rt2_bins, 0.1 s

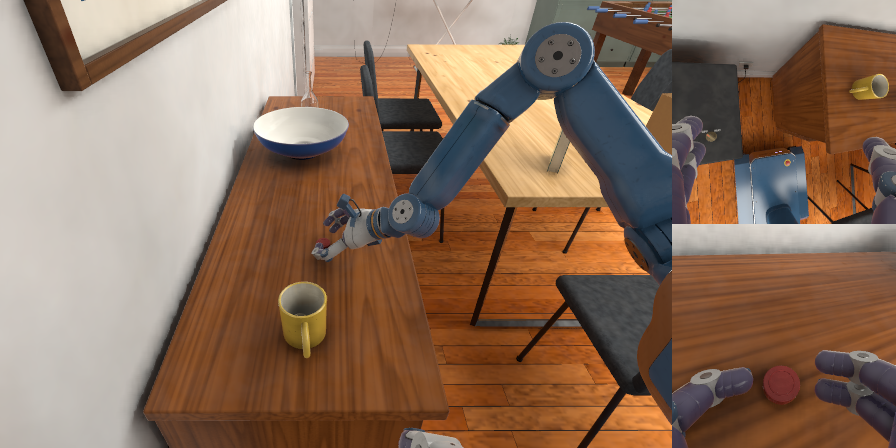R 626 -440 25, 72 -43 -54, -38 -90 21, 44, tips 0 -31 129, 12 30 130, -12 30 130. L 564 208 327, 29 -32 -90, -11 -95 30, 126, tips 0 75 145, 12 -74 147, -12 -74 147. Camera 601 225 558, -1 -80 -60, -100 0 0

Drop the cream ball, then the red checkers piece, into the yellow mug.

0 129 127 125 128 128 128 165 128 128 128 128 128 128 128 128 128 128 128 128 128 128 128 0 128 128 128 128 128 128 128 128 128
